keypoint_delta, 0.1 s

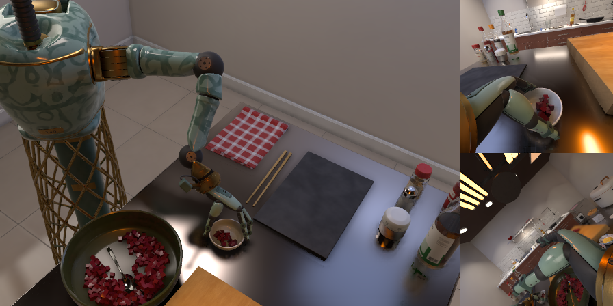R -473 509 628, 94 -12 32, 31 -6 -95, 81, tips 13 -10 103, 18 89 104, 3 90 105. L 29 865 629, -4 82 -58, -100 0 7, 81, tips 13 8 104, 19 -88 105, 3 -85 106. Camera 891, 3 69 72, 100 -4 0

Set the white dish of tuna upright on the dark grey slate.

R500500499 L501490500516499498483500501t500486503i499511503m500507501
